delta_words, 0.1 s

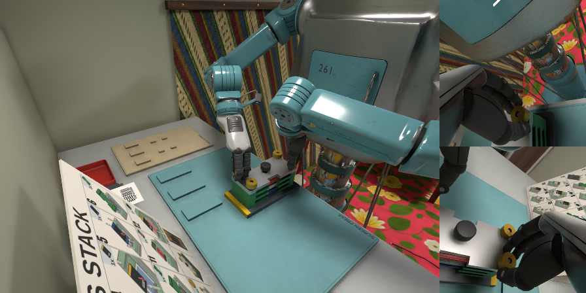R 44 345 456, -1 100 0, 14 0 -99, 22, tips 14 29 124, 24 66 125, 7 66 125. L 189 344 494, -1 100 0, -40 -1 -92, 22, tips 17 -28 124, 24 -65 125, 7 -64 124. Base. Camera 443, 0 52 86, 100 0 0

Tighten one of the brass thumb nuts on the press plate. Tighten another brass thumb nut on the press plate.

R left 1 near 1 ccw 28 open 3t501499500i500502500m500502500 L right 1 ccw 28 open 2t500500500i500498500m500499500 B500500500
